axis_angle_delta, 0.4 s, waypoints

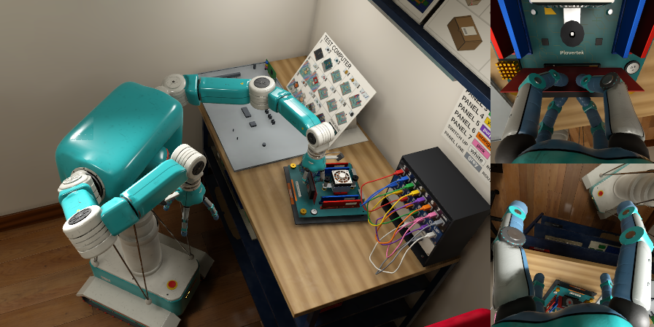R 366 -177 241, 0 -1 -100, -24 97 -1, 126, tips 0 -73 123, 72 0 123, 0 72 123, -72 0 123. L 615 232 93, 1 0 -100, 96 -27 1, 20, tips 0 16 122, 16 0 122, 0 -17 121, -17 0 122. Base. Camera 781 -870 1326, -24 63 -73, 91 41 5

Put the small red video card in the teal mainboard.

right position: 0.1 0.0 0.0; ring: 0.0 0.0 0.0
left position: 0.0 0.0 0.5; rotation: 0.41 0.91 0.08 0.4; gripper: 0.5; thumb: 0.0 -1.4 -0.8; index: -2.1 0.0 -1.2; middle: 0.0 2.1 -1.2; ring: 2.1 0.0 -1.2
base: 0.0 0.0 0.0
